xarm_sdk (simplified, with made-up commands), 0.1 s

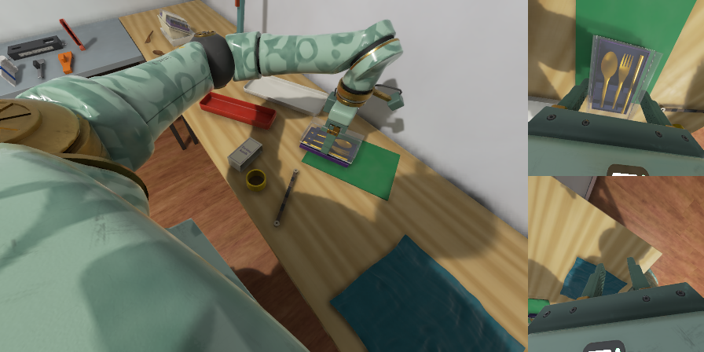R 402 -417 175, -1 0 -100, -81 -58 0, 40. L 627 172 47, -1 1 -100, -97 -26 1, 86. Base. Camera 254 49 421, 36 37 -86, 72 -69 0
right.set_servo_cartesian([402.2, -416.6, 175.1, 179.7, 0.4, -54.4])
right.set_gripper_position(308)
left.set_servo_cartesian([627.1, 172.4, 46.7, 179.6, 0.5, -75.1])
left.set_gripper_position(662)
base.move(0.0, 0.0, 0.0)

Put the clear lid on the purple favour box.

right.set_servo_cartesian([402.1, -416.4, 175.2, 179.7, 0.3, -54.4])
left.set_servo_cartesian([626.9, 173.1, 42.0, 179.6, 0.5, -75.1])
left.set_gripper_position(640)
base.move(0.0, -0.1, 0.0)
